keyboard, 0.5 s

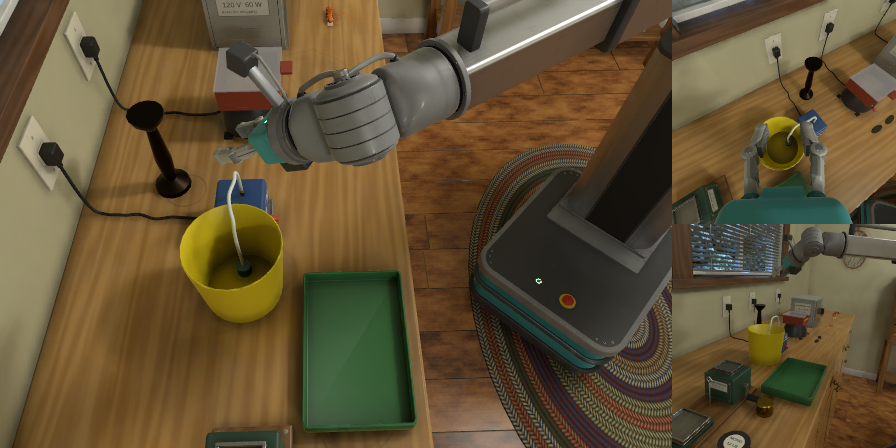R -122 473 440, -72 57 38, 47 0 88, 35. Camera 839, 0 83 56, 100 0 0

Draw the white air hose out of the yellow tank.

> f47
